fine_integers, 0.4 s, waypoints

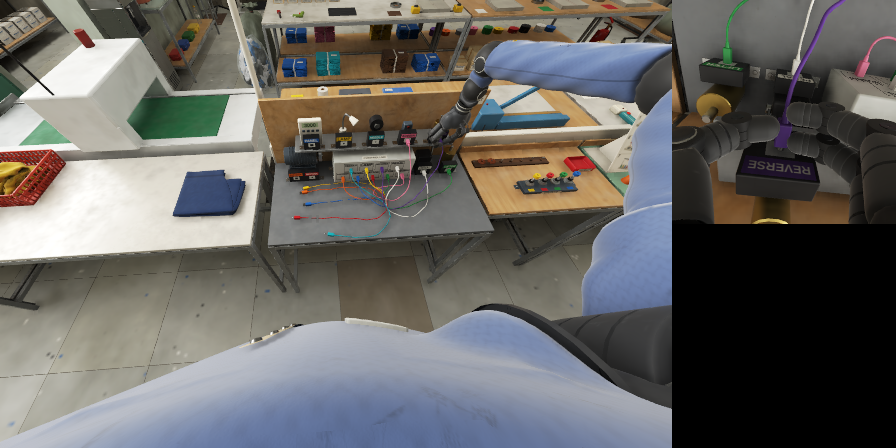R 930 -536 199, 14 2 -99, -11 99 1, 6, tips 0 -15 158, 15 11 159, -15 14 160. Base. Camera 126 -13 878, 52 -3 -85, -6 -100 0
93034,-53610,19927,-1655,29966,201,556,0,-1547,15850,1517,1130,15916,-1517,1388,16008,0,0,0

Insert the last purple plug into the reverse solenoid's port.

93800,-53656,20006,-1660,29977,167,0,0,556,14448,1517,-470,15016,-1517,-508,15009,-2,-5,-4
